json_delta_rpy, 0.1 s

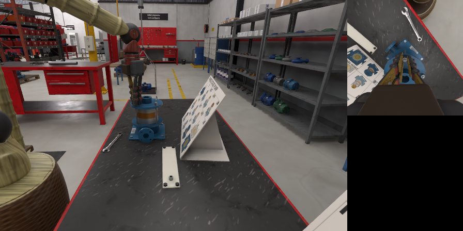R 481 234 183, 1 1 -100, -71 71 0, 12. Camera 552 -614 435, 11 93 -36, 99 -12 1

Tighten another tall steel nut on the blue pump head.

{"arm": {"position": {"x": 0.8, "y": 0.1, "z": -0.2}, "rotation": {"roll": 0.1, "pitch": 0.0, "yaw": 1.4}, "grip": 0.20}}
